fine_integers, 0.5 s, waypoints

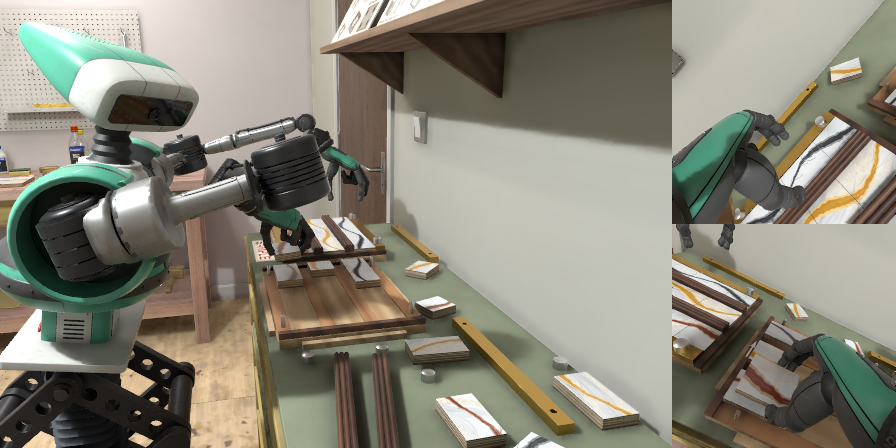R 376 153 115, 7 29 -95, 100 1 8, 51, tips 15 14 124, 23 80 126, 6 80 125, -10 43 56, -22 41 51. L 571 406 170, 0 0 -100, -95 30 0, 64, tips 15 -7 124, 24 -87 126, 6 -86 125, -10 -40 66, -21 -39 60. Base. Camera 247 -986 463, 20 95 -25, 98 -21 -2
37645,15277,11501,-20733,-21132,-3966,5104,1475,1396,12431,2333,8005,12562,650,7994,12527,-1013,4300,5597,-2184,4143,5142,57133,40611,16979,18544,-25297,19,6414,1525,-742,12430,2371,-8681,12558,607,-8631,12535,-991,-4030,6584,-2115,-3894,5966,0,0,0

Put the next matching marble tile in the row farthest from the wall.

37606,15381,11431,-20737,-21136,-3960,3494,1581,2298,12338,2355,7481,12447,625,7564,12409,-971,4215,5652,-2118,4057,5234,57094,40705,16935,18574,-25306,2,6413,1529,-712,12430,2365,-8620,12557,607,-8648,12537,-995,-4037,6577,-2187,-3989,5874,271,-9311,14
